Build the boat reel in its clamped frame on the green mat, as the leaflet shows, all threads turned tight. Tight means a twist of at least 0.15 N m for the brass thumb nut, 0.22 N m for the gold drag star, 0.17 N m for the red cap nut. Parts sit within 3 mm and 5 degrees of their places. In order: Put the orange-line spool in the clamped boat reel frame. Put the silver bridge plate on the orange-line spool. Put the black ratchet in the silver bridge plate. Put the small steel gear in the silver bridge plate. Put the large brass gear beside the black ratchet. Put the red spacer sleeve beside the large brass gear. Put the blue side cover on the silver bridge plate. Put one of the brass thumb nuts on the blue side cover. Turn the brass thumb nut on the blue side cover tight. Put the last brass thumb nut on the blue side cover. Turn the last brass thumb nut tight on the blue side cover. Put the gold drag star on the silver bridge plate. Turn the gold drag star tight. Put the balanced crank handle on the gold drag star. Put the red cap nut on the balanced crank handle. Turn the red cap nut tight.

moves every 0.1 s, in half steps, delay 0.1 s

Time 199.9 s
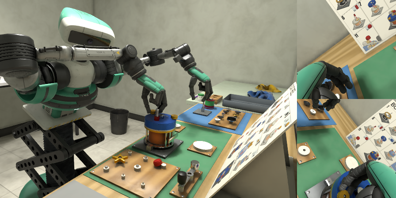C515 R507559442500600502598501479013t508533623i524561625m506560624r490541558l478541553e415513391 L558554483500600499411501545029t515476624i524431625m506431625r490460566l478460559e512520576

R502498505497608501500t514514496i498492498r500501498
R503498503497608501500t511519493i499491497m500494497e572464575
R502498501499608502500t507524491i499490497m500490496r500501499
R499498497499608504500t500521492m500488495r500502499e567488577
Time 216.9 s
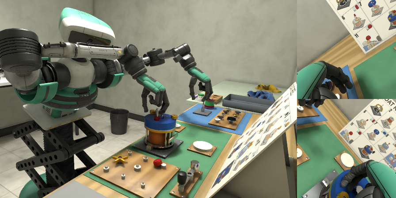C515 R507559442500600502597501475037t516520625i524571625m506571625r490540566l479539559e417510394 L558554483501600499411501545029t515476624i524431625m506431625r490460566l478460559e512520576

R500498500
hold
hold
R499494502
R499482502
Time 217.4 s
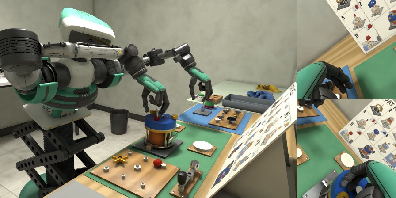C515 R507559442500600502597501475033t515523624i524571625m506571625r490540566l479539559e417510394 L558554483500600499411501545029t515476624i524431625m506431625r490460566l478460559e512520576

R500470500
R498466499
R498472499
hold
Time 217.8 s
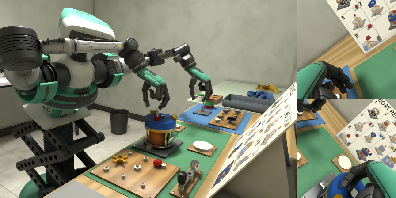C515 R507553442500600502597501475033t515523624i524571625m506571625r490540566l479539559e416508394 L558554483501600499411501545029t515476624i524431625m506431625r490460566l478460559e512520576

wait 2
R500498500
hold
Rt499497501i499503501m500498499
Rt500488502i498514502m499485490
Rt499476501i496526501m499474471
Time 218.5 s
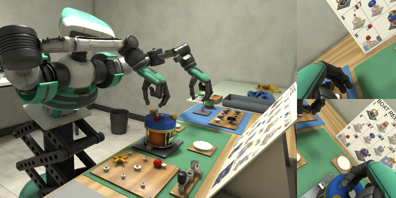C515 R507552442500600502597501476034t515522624i524572626m506571625r490540566l479539559e416508394 L558554483500600499411501545029t515476624i524431625m506431625r490460566l478460559e512520576

Rt500472499i495529498m499477459
Rt500476497i494521496m501488462
Ri495510497m501499479
Rm501499490
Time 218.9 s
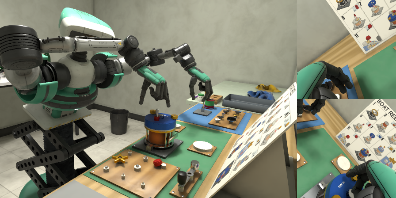C515 R507552442500600502597501476065t515494625i519602625m505544585r490540566l479539559e416508394 L558554483500600499411501545029t515476624i524431625m506431625r490460566l478460559e512520576

Rm500499496
Rt500505501i499499500
R496498494500504500500t500511501i499494501m500500499e491490501
R492494486500508500500t500514501i499488502e487490499
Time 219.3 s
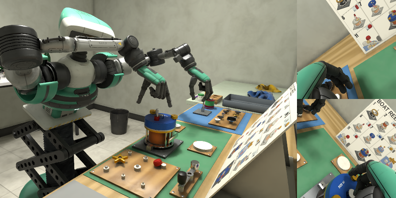C515 R507552442500600502597501476070t515489623i515605624m506543575r490540566l479539559e416508394 L558554483500600499411501545029t515476624i524431625m506431625r490460566l478460559e512520576

R486492475500510500500t500511498i500485497
R479494464500512500500t500510493i500486494
R474498451500512500500t501512485i501489488
R469502441500510500500t501511484i501489485
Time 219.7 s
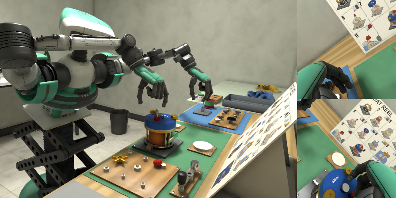C515 R504551437500600502595501468046t515505622i515588622m506543574r490540566l479539559e412507393 L558554483500600499411501545029t515476624i524431625m506431625r490460566l478460559e512520576

R465504435499510502500t501509489i501490489
R464504433499512502500t500507495i501490494e444514479
R464504433498512499500t500503498i500498498e444514483
R464502433498510499500t501505499i501496500e444520483
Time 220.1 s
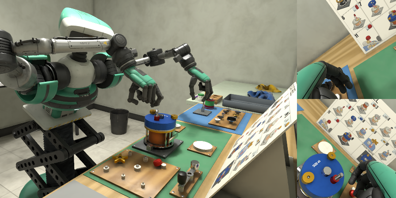C515 R497552423500600502592501461027t516518607i516575608m506543574r490540566l479539559e401511388 L558554483500600499411501545029t515476624i524431625m506431625r490460566l478460559e512520576

R462508432499510502500e447522486
R464510433499512502500
R467526440500512500500t500499500i500499499
R471540448500510500500t500504499i501494498m500500498r500500499l500500499
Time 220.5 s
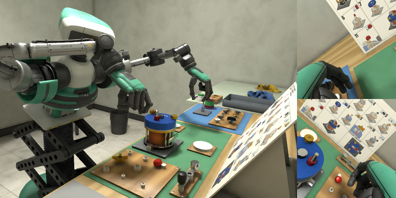C515 R489554408500600502588501453020t517522606i517571608m506543574r490540566l479539559e389515385 L558554483500600499411501545029t515476624i524431625m506431625r490460566l478460559e512520576

R479556460499508502500t499500500i499500500m499500500r499500500l501500500
R487568473499506502500t500502499i500497499m500500499
R491568484498506499500t500499501i499503501m500500501r500500501l500500501
R493564491e490514498
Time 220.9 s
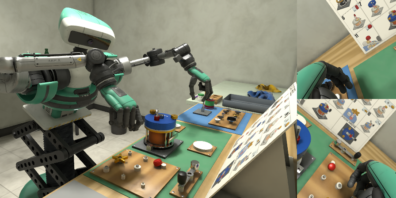C515 R484566399499600502585501448018t517523606i517569607m506543574r490540566l479539559e383523383 L558554483500600499411501545029t515476624i524431625m506431625r490460566l478460559e512520576

R496556494500502500500e496508499
R498546495500502500500
R497536497
R498524499
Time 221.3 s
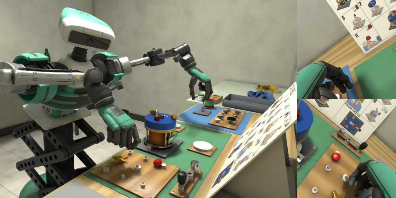C515 R483578397500600501584501446019t517523607i517570608m506543574r490540566l478539560e381526382 L558554483501600499411501545029t515476624i524431625m506431625r490460566l478460559e512520576

R499512502
hold
hold
hold
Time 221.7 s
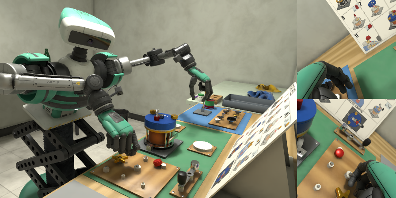C515 R483582397500600501584501445019t517523607i517570608m506543574r490540566l478539560e381527382 L558554483500600499411501545029t515476624i524431625m506431625r490460566l478460559e512520576

hold
R501498498
R501498496
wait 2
R496512505
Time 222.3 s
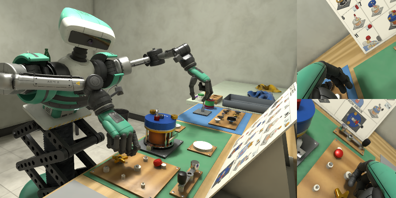C515 R483582397500600501584501445019t517523607i517570608m506543574r490540566l478539560e381527382 L558554483500600499411501545029t515476624i524431625m506431625r490460566l478460559e512520576

R495526507500498500500
R496528505
R497524501
R497514501
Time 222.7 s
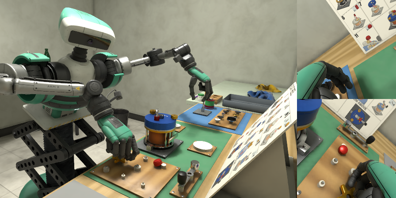C515 R482587398500600501584501446019t517523607i517570608m506543574r490540566l478539560e381528382 L558554483500600499411501545029t515476624i524431625m506431625r490460566l478460559e512520576

hold
hold
Rt500503500i500497500
Rt501505500i501495500
hold
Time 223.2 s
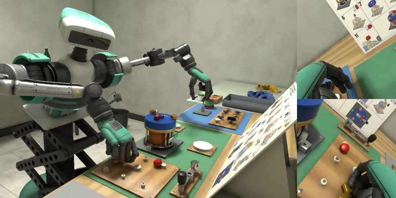C515 R482588398500600501584501446017t517524607i517569608m506543574r490540566l478539560e381529382 L558554483501600499411501545029t515476624i524431625m506431625r490460566l478460559e512520576

Ri501495500
Rt500502500i500495500
Ri500495500
Rt500498500i500499500
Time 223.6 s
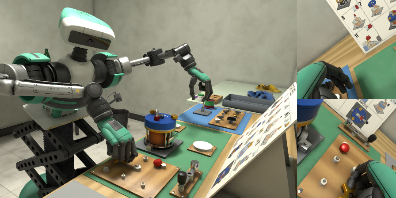C515 R482588398500600501584501446011t517528607i518564608m506543574r490540566l478539560e381529382 L558554483500600499411501545029t515476624i524431625m506431625r490460566l478460559e512520576

Rt500501499i500498499m500500499r500500499l501500499
R500500500t500503498i501497498m500500497r500500497l501500497
Rt500503498
R500498500t500504498i501495498m500500497r500500497
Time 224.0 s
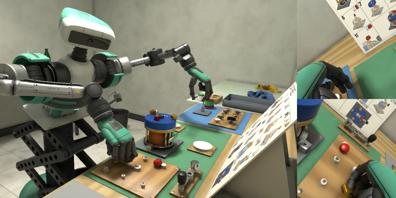C515 R482588398500600501584501446010t517529606i518563608m506543572r490540564l479539558e381529382 L558554483500600499411501545029t515476624i524431625m506431625r490460566l478460559e512520576

R500492500t500503499m500500497r500500497l500500498
R500486500m500500497l501500498
R500482500i501494498m500500497r500500497l501501498
R500480500m500500497r500500497l501501498
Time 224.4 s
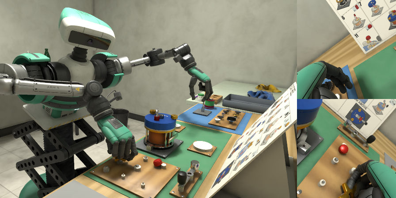C515 R482586398500600501584501446009t517530606i518563608m506544569r490540561l479539556e381529382 L558554483500600499411501545029t515476624i524431625m506431625r490460566l478460559e512520576

R500476500m500500497l500500498
R500476500t500503499m500500497r500501497l500500498
R500484500
Rt500503498m500501498l500501498
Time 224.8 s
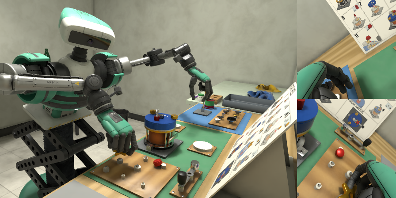C515 R482581398500600501584501446008t518530607i518562608m506544565r490541558l479540553e381528382 L558554483500600499411501545029t515476624i524431625m506431625r490460566l478460559e512520576

hold
Rr499501499
R499496502
R501482503503500499500m500501499l500501499
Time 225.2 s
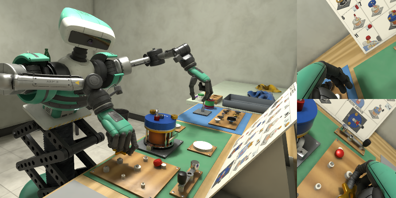C515 R482581398500600501584501446009t518530606i518562608m506545563r490542557l479541551e381528382 L558554483500600499411501545029t515476624i524431625m506431625r490460566l478460559e512520576

R506462507r500501499
R518438515503500499500e516472504
R530422528503500499500e534458506
R546424548503500497500e554454510
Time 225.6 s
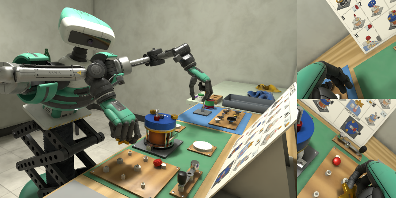C515 R485571400501600503584501446009t518530606i518562608m506546563r490542556l478542551e383525383 L558554483501600499411501545029t515476624i524431625m506431625r490460566l478460559e512520576

R561436564505500498500e573452515
R568444573505500498500
R568446573506500496500
R564452569506500496500
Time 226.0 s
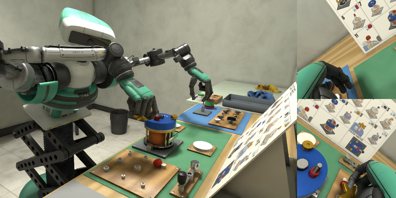C515 R499557414503600507584502446009t518530606i518562608m506546563r490543556l478542551e397514386 L558554483500600499411501545029t515476624i524431625m506431625r490460566l478460559e512520576

R556462562505500498500e565470531
R539488545505500498500
R520512525503500497500
R508514507
